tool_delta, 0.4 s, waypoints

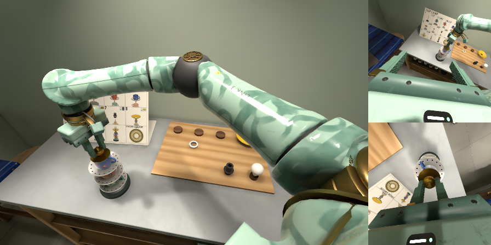R -268 388 333, -1 100 0, -43 -1 -91, 27. L -416 130 -14, -7 53 84, 100 -1 9, 110. Base. Head -39 40. Camera 598, 0 64 77, 100 0 0

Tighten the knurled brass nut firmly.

R502499501500501603473 L500501500 B500500500
